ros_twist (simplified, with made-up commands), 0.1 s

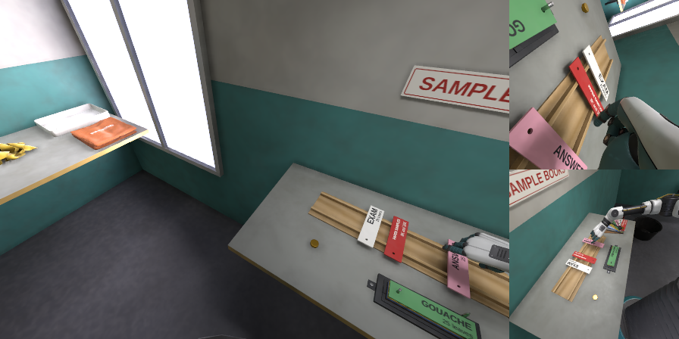R 445 -556 88, 46 -25 -85, 50 87 1, 47, tips 15 4 124, 15 89 126, 6 44 74, -10 40 65, -21 39 59. Base. Camera 79 5 662, 76 11 -64, 14 -99 -1

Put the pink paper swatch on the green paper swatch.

twist: {linear: {x: -0.008, y: -0.035, z: -0.053}, angular: {x: 0.02, y: -0.03, z: 0.05}}
gripper: {position: 0.047}
thumb: {thumb_x: 0.000, thumb_y: 0.000, thumb_z: 0.000}
index: {index_x: 0.000, index_y: 0.000, index_z: 0.000}
middle: {middle_x: 0.000, middle_y: 0.000, middle_z: 0.000}
ring: {ring_x: 0.000, ring_y: 0.000, ring_z: 0.000}
little: {little_x: 0.000, little_y: 0.000, little_z: 0.000}
cmd_vel: {linear: {x: 0.000, y: 0.000}, angular: {z: 0.00}}
